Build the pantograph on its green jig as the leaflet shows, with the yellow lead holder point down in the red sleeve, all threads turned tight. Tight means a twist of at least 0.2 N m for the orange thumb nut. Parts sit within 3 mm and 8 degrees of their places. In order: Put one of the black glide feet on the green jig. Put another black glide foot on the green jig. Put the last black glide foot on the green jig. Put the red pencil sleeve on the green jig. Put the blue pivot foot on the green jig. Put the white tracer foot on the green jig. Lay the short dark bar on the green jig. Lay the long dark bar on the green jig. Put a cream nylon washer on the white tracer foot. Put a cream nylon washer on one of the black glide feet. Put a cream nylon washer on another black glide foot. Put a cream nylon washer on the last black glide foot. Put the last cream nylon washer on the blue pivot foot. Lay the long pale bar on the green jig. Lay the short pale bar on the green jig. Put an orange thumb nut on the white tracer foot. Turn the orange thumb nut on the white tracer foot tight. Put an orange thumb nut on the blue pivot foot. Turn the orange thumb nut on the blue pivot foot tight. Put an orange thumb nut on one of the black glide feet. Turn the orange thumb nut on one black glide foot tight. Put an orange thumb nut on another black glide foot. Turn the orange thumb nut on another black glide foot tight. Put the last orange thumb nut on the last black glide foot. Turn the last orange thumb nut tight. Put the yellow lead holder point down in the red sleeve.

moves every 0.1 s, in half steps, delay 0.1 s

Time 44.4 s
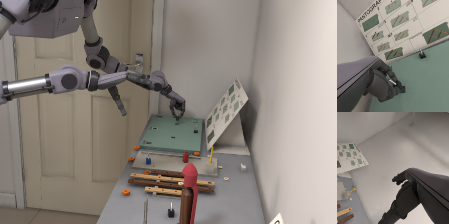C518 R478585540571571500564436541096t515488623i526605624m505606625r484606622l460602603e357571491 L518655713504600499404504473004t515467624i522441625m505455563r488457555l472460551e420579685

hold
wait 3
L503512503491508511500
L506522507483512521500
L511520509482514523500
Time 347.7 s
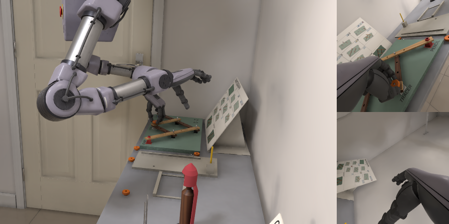C518 R526585570565571527544436563096t515488623i526605624m505606625r484606622l460602603e433571479 L490656692501600500413501549017t518468624i522435625m505438625r488458556l472459551e400580675

L499500497499514502500t501461480m500520490
L499500497499528502500
L500500500500536500500
L500500500500536500500
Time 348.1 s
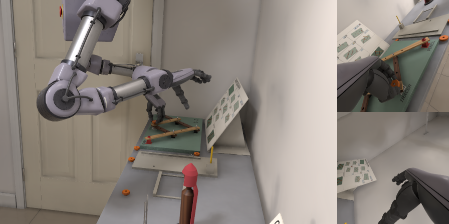C518 R526585570565571527544436563096t515488623i526605624m505606625r484606622l460602603e433571479 L490656692500600500418500557017t517468624i522435625m505438625r488458556l472459551e402580676

L498500499500536500500
L498500499500536500500t500462481m500519491
L500500500499534502500
L500500500499532502500
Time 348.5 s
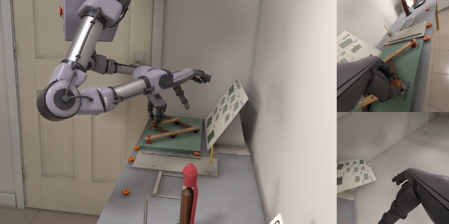C518 R526585570565571527544436563096t515488623i526605624m505606625r484606622l460602603e433571479 L490656692501600500435500576017t518468624i522435625m505438625r488458556l472459551e408580678

L500500500500522500500
Lt499463481i498522491
hold
hold
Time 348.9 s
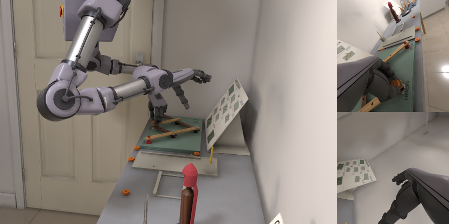C518 R526585570565571527544436563096t515488623i526605624m505606625r484606622l460602603e433571479 L490656692501600500447500585017t518468624i522435625m505438625r488458556l472459551e413581679

Lt498480493i499512497m500510496
Lt501500500i500501500m500501500
Lt500501500i500499500m500499500
hold
Lt498500500i500500499m500499500
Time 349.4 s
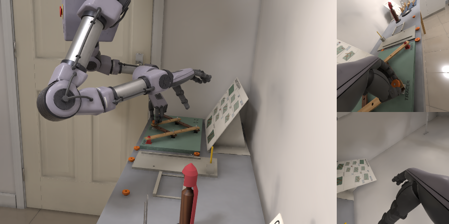C518 R526585570565571527544436563096t515488623i526605624m505606625r484606622l460602603e433571479 L490655692501600500447500585020t519471624i522433626m505437625r488458556l472459551e413581679

Li500499500m500499500
Lt499504500i500496500m500495500
Lt498507500i501493500m500492500r500502505l500502504
Lt497507500i500496500m500492500r500501505l500501504
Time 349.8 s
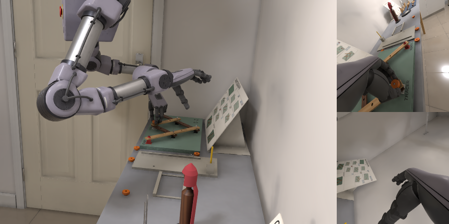C518 R526585570565571527544436563096t515488623i526605624m505606625r484606622l460602603e433571479 L490656692500600500447500585026t518473624i522431626m505434625r488458556l472459551e413581679

Lt498503500i500499500m500497500r500501505l500501504
L500500500t499500500i500502500m500501500r500501506l500501504
Li500502500l500501504
L498490495i500502500l500501503
